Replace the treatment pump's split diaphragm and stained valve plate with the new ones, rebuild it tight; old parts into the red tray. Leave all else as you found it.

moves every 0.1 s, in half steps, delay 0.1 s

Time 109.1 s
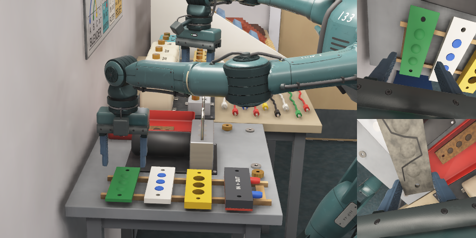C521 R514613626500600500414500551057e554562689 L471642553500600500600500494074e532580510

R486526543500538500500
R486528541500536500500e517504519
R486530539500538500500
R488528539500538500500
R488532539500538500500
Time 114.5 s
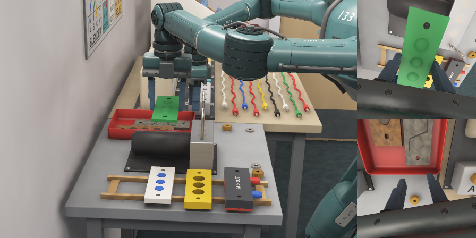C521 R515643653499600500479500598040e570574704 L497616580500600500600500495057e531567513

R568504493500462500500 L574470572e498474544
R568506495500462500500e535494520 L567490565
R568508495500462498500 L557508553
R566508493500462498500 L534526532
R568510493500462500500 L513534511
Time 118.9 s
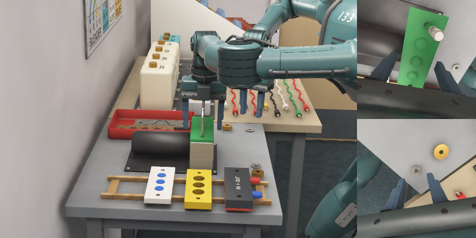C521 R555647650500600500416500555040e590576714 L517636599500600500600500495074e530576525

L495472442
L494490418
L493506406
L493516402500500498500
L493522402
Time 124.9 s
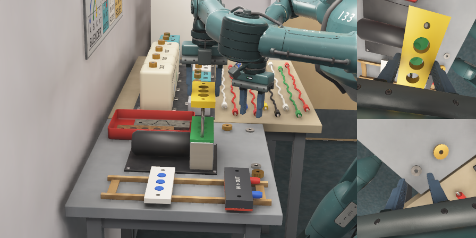C521 R555647650500600500416500555040e590576714 L517615599500600500600500495057e531563525

L500508498
L500510500
L500512500
L500510500
hold
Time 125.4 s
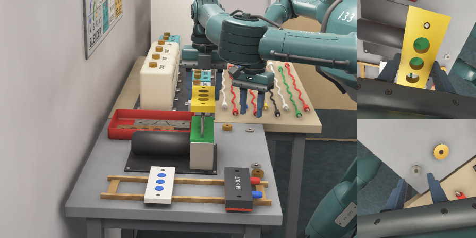C521 R555647650500600500416500555040e590576714 L518618599500600500600500495057e531564524

hold
hold
L500520500
L500544500
L500564500
L500572500
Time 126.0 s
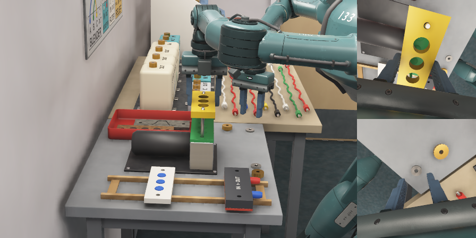C521 R555647650500600500416500555040e590576714 L518623599500600500600500495057e530567524

L500556500
L500532500
L500514500
hold
hold
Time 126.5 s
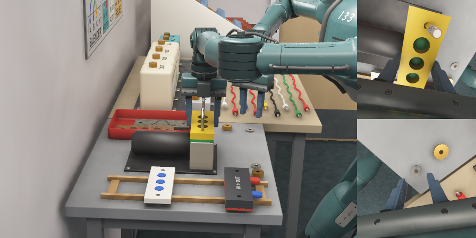C521 R555647650500600500416500555040e590576714 L517635599500600500600500495057e530573525

L500502498500500500517
hold
L500502500
hold
L500496500
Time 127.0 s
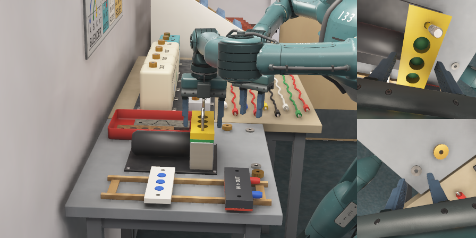C521 R555647650500600500416500555040e590576714 L517636599500600500600500495074e530573525

L500482500
L500462500
L498438496
L493420488
L484416469
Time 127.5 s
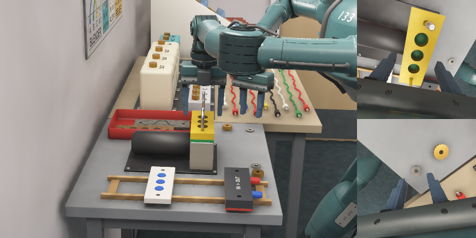C521 R555647650500600500416500555040e590576714 L517625598500600500600500495074e530569524

L473426449
L463452432
L456480418
L454508414e513498435
L454526416500502500500e513512439
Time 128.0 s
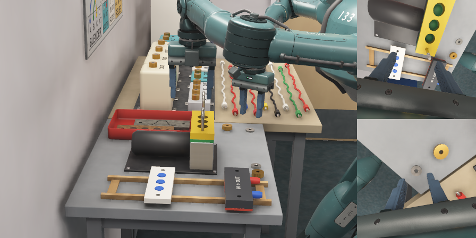C521 R555647650500600500416500555040e590576714 L508612581500600500600500495074e532562512

L456540418e513524443
L458550422e514524451
L462560428e514526457
L467568434e510534467
L471574445
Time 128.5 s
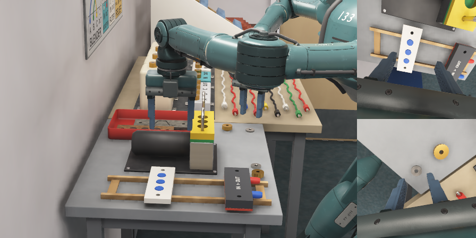C521 R555647650500600500416500555040e590576714 L497625560500600500600500494074e536567497

L476574457
L487562475
L495544486
L498522496
hold
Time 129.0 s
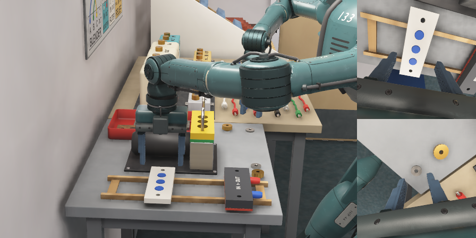C521 R555647650500600500416500555040e590576714 L492641552500600500600500494074e538576492

L500500502
hold
L500502500
L500514502
L500530506
L498544506
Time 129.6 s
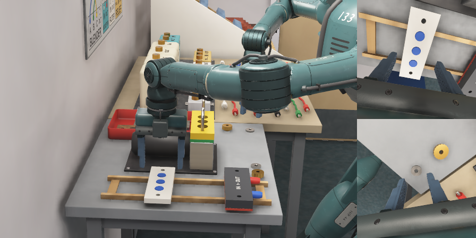C521 R555647650500600500416500555040e590576714 L492644552500600501600500494074e538577493

L498550504
L500544504
L500530502
L500514500
L500502500500498500500
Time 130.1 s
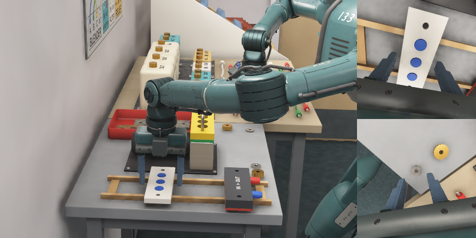C521 R555647650500600500416500555040e590576714 L492654553500600500600500494074e537582495

hold
L500500500500500500460
L500500500500500500460
L500500500500500500460
L500500500500500500460
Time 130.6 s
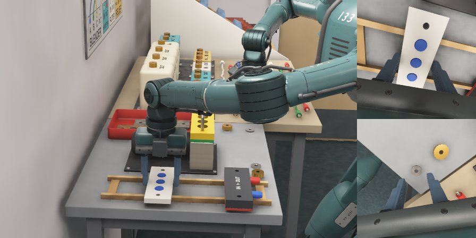C521 R555647650500600500416500555040e590576714 L492654553500600500600500495058e537583495

L500500500500500500490
L500500500500500500490
L500500500500500500490
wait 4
L500480500
L500458500
L502430506
L507412512
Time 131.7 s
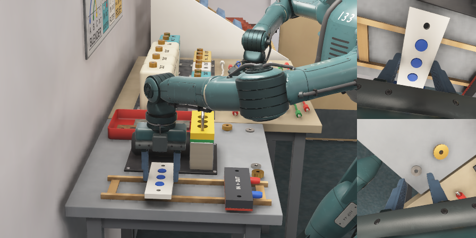C521 R555647650500600500416500555040e590576714 L492650553500600500600500495057e537581495

L513402525
L520404541
L529412555
L533420560e490454533
L537428568
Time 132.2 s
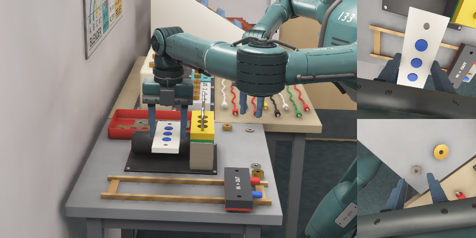C521 R555647650500600500416500555040e590576714 L497625562500600500600500495057e536569497

L540434574
L544444578
L544450582
L548464588
L548480588
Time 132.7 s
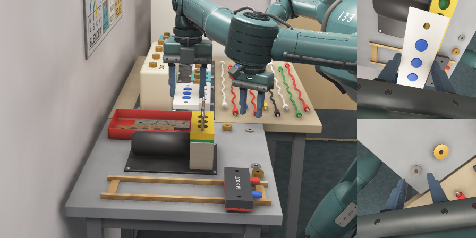C521 R555647650500600500416500555040e590576714 L508608582500600500600500495057e533560511

L540508574
L529532555
L515544527
L506542508
L502526500
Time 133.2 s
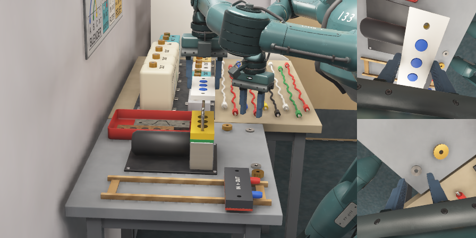C521 R555647650500600500416500555040e590576714 L517612599500600500600500495057e531560525

L500508500
hold
hold
L500500500
L500502500
L500506500
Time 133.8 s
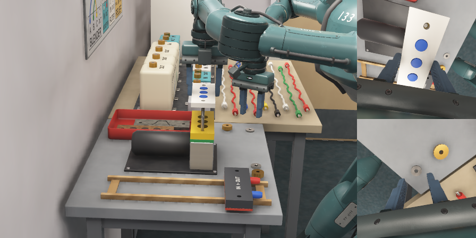C521 R555647650500600500416500555040e590576714 L518615599500600500600500495057e531562525

L500508500
L500510500
L500512500
L500508498
hold
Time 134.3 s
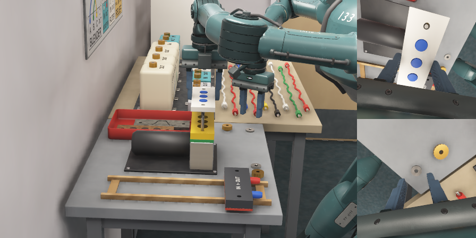C521 R555647650500600500416500555040e590576714 L518618599500600500600500495057e531564525

L500500500
hold
L500502500
L500516500
L500534500
L500548500
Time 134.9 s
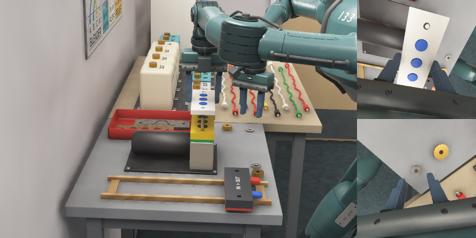C521 R555647650500600500416500555040e590576714 L518621599500600500600500495057e531565525

L500554500
L502542500
L500526500
L500510500
L500502500
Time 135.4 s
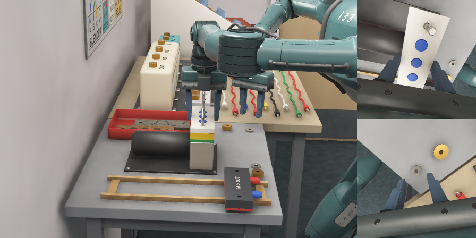C521 R555647650500600500416500555040e590576714 L518631599500600500600500495057e530571525

hold
hold
L500502500500500500517
hold
hold
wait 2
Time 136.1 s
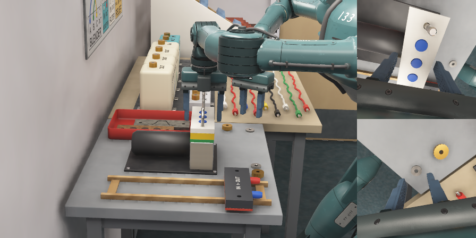C521 R555647650500600500416500555040e590576714 L518632599500600500600500495074e530571525

hold
L500488500
L500470500
L502444494
L505420484
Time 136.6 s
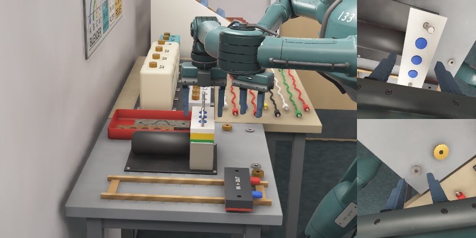C521 R555647650500600500416500555040e590576714 L518627599500600500600500495074e530569525

L512418461
L521438435
L528468415
L533500404
L533526402e527508401
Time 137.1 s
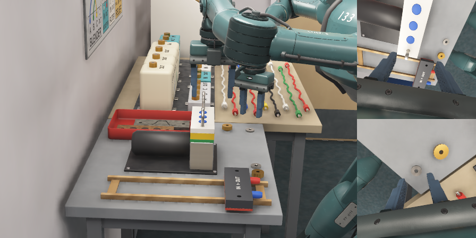C521 R555647650500600500416500555040e590576714 L523612583499600500600501495074e532561511

L533542404
L532552408
L532560412500500498500
L530566418
L526568425
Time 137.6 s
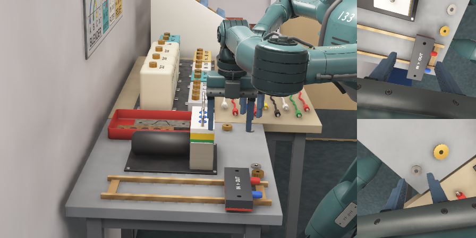C521 R555647650500600500416500555040e590576714 L531625558500600500600500495074e542567485

L521564441
L514552463
L507534482
hold
L500502498
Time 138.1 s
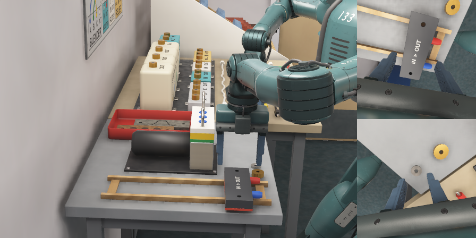C521 R555647650500600500416500555040e590576714 L535638546500600500600500495074e551574473

hold
hold
L498520500
L498542498
L500560498
L502568498e496524508
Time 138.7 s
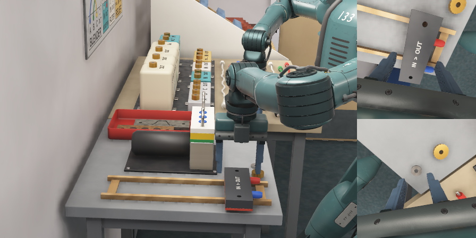C521 R555647650500600500416500555040e590576714 L535644546500600500600500495074e551577473

L502556500
L500536500
L500518500
hold
hold
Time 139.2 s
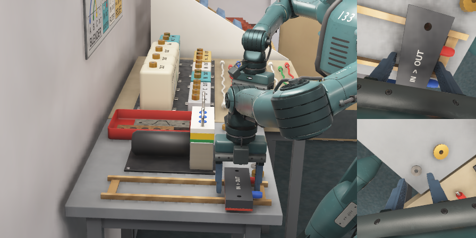C521 R555647650500600500416500555040e590576714 L535655546500600500600500495074e550581474

L500498500500500500460
L500500500500500500460
L500500500500500500460
L500500500500500500460
L500500500500500500490
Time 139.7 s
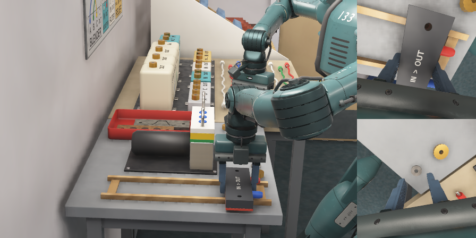C521 R555647650500600500416500555040e590576714 L535655546500600500600500495058e550582474

L500500500500500500490
L500500500500500500490
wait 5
L500480500
L500456500
L498426504
L496404510
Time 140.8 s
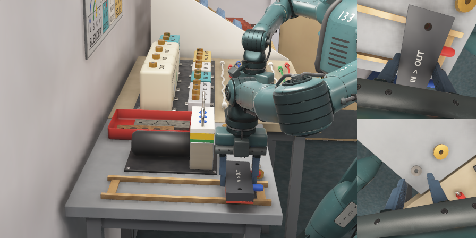C521 R555647650500600500416500555040e590576714 L535649546500600500600500495057e551580474

L491396524
L486400539
L481408553e464450548
L477416565
L474426577
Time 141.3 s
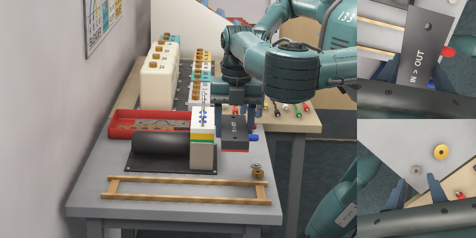C521 R555647650500600500416500555040e590576714 L532622556500600500600500495057e546568480

L472438583
L470450590
L467460596
L465474600
L465488600
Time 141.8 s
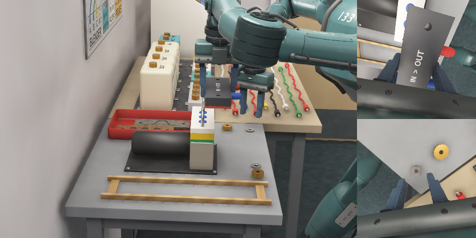C521 R555647650500600500416500555040e590576714 L524608580501600500600499495057e535559503

L468508590
L476528575500500502500
L484540545
L493542514
L498526500
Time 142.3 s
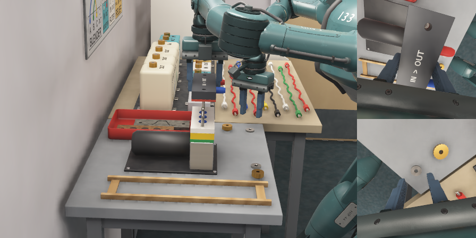C521 R555647650500600500416500555040e590576714 L518613599500600500600500495057e531561525

L500508498
L500500500
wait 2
L500500498
L500502496
L500504498
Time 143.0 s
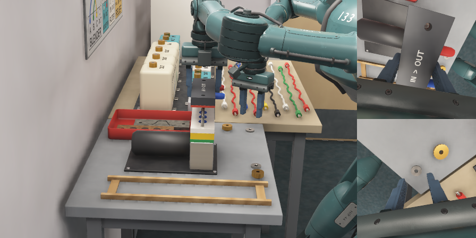C521 R555647650500600500416500555040e590576714 L517616599500600500600500495057e531563525

L500506500
L500510500
L500512500
L500508498
hold
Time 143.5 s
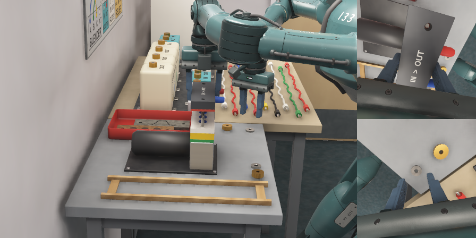C521 R555647650500600500416500555040e590576714 L517619599500600500600500495057e531564525

hold
hold
R500514500 L500512500
R500530500 L500528500
R500542500 L500538500
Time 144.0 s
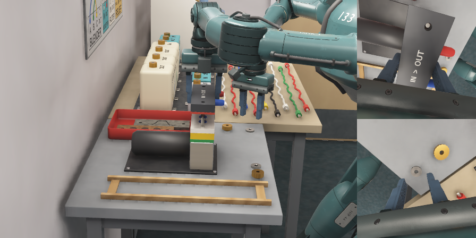C521 R555649650500600500416500555040e590576714 L517621599500600500600500495057e531565524

R500548502 L500538500e500512498
R502540500e488506495 L500530500
R500528500e490500496 L500520500
hold
R502504500 L502502500
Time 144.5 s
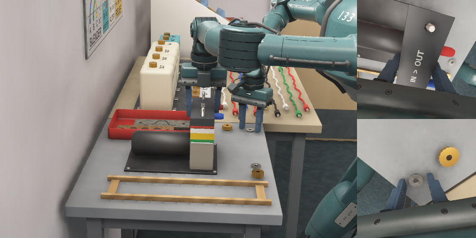C521 R555659650500600500416500555040e587579713 L517629599500600500600500495057e530568525

hold
R500500500500500500460 L500500500
hold
hold
hold
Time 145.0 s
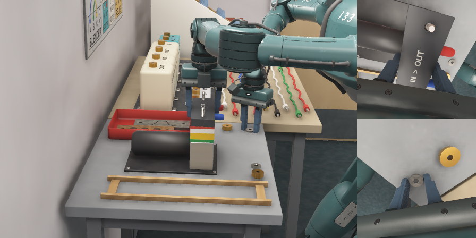C521 R555659650500600500416500555026e587579713 L518629599500600500600500495057e530568525

hold
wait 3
L500502500500500500517
hold
hold
hold
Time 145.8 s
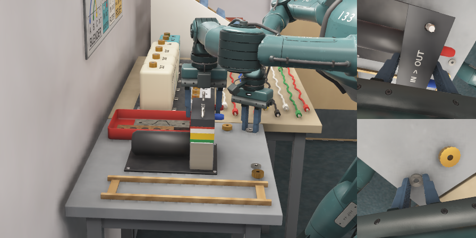C521 R555659650500600500416500555025e587579713 L518629599500600500600500495067e530568525

hold
hold
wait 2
L500488500
L500470500
L500460500500496500466
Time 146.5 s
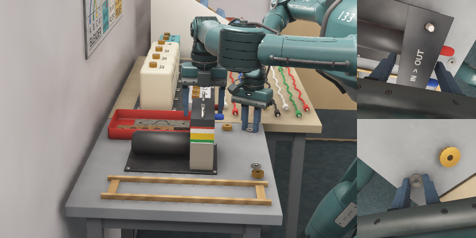C521 R555659650500600500416500555025e587579713 L518628599500600500600500495074e530568525

L502456500500486500500
L504456500500476500500
L510462498500468500500
L516468493500464500500
L524474493500464500500
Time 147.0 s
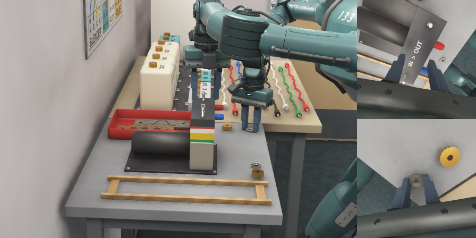C521 R555659650500600500416500555025e587579713 L519616598500600500599500515040e531562524

L530482491500464500500
L533492488500464500500
L535500488500464498500
L535504488500464498500
L536510490500462500500
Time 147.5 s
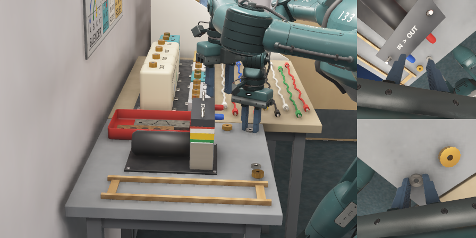C521 R555659650500600500416500555025e587579713 L528613595500600500588500547040e532558520

L534514490500462500500
L531516488500464500500
L531518488500464500500
L532520490500464498500
L530524491500464498500
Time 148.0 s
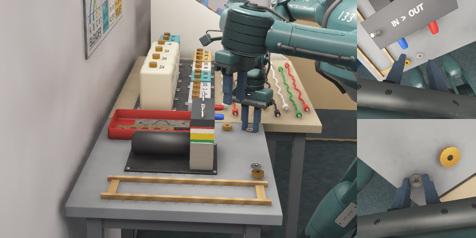C521 R555659650500600500416500555025e587579713 L537618592500600500566500575040e532558517

R500490500 L528526491500464500500
R500474500 L526526491500462500500
R498452498500496500500 L524528493500462500500
R496432494500488500500 L522530493500464500500
R487422487500480500500 L522530493500464500500
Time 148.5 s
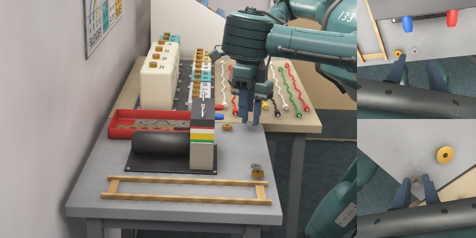C521 R555651649500600500415500553025e588577714 L544625590500600500536500593040e532560516

R477426475500472500500 L520532493500464498500
R466432466500466498500 L518534495500464500500
R458438462500464498500 L516534495500464500500
R456442460500464500500 L514534495500464500500
R456446456500466500500e442468469 L512536495500462500500
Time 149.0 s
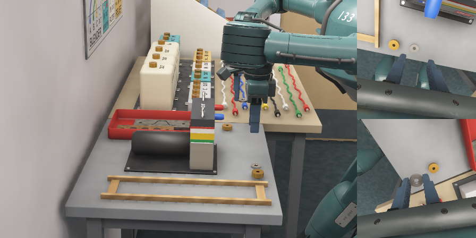C521 R546632642500600500403500526025e580571710 L549634588500600500503500600040e531564516

R454448454500466500500 L510536498500462500500e498514506
R452450454500464500500 L508536498500464500500
R450452452498464502500 L506536498500466500500
R450456452498464502500 L504536498500468498500
R447460451500464500500 L500524500500476500500
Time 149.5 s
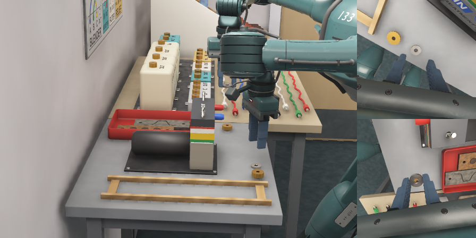C521 R533619629500600500400500492025e564563700 L551644588500600500469500595040e531569518

R445464449500466500500 L500512500500488500500
R447476451500468500500
R452492454500470502500
R464512468500476502500
R483528485500486502500
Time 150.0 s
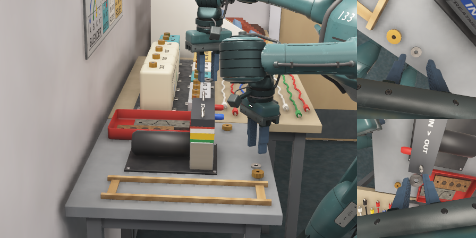C521 R520612616500600500407500462025e551560685 L551647588500600500461500592040e531572518

R496528496500494500500
R500514500
hold
R500500500
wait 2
R500502500
R500506500
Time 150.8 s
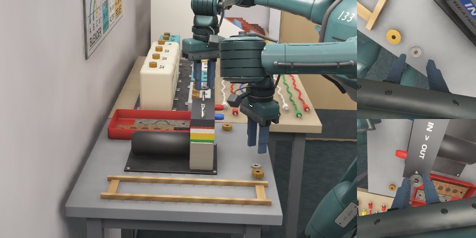C521 R518617615500600500409500458025e549562683 L551647588500600500461500592040e531572518

R500510500
R500514500
R500516500
R500512500
hold
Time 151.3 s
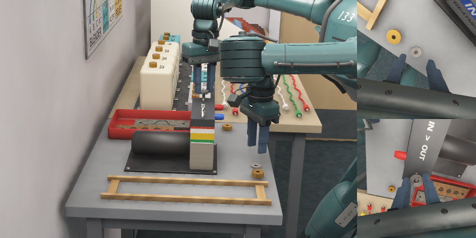C521 R518620615500600500409500458025e549564683 L551647588500600500461500592040e531572518

hold
hold
R500510500 L500514500
R500518500 L502528500
R500520500 L502542500
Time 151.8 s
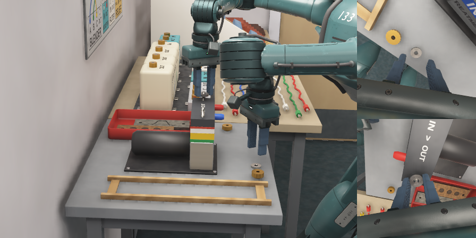C521 R518622615500600500409500458025e549565683 L551649588500600500461500592040e531573518

R500516500 L502548498
L500540498
R500502500 L500528500
L500514500
hold
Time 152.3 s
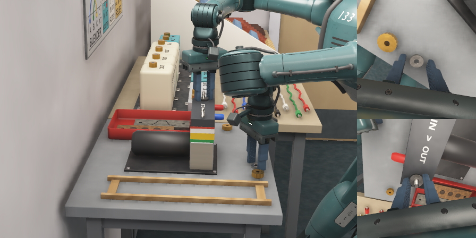C521 R518624615500600500409500458025e549566683 L551658588500600500461500592040e531579519

hold
L500500500500500500460
hold
hold
hold
